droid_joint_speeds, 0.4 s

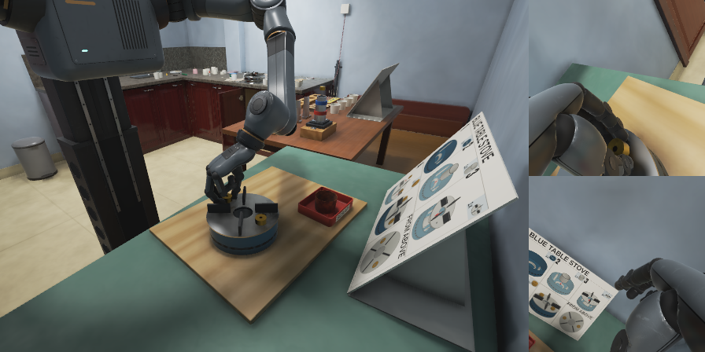R joints 111 35 -66 66 -103 90 -126, 598 69 558, 0 0 -100, 100 0 0, 96, tips 17 -13 122, 29 106 123, 6 107 125, -18 107 121. L joints 81 39 -118 82 -27 39 72, 445 3 84, 1 0 -100, 49 87 1, 16, tips 16 -29 124, 25 -61 124, 6 -63 124, -13 -42 57. Torso joints 779. Camera 823 -385 424, -50 73 -47, 83 56 -1

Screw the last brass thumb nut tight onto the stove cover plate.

[0.00, 0.00, 0.00, 0.01, 0.00, 0.00, 0.00, 0.00, 0.000, 0.000, 0.000, 0.000, 0.000, 0.000, 0.000, 0.000, 0.000, 0.000, 0.000, 0.000, 0.00, 0.00, 0.00, 0.00, 0.00, 0.00, 0.00, 0.78, 0.002, 0.022, 0.004, 0.000, -0.015, 0.001, 0.000, -0.016, 0.002, 0.000, 0.000, 0.000, 0.000]
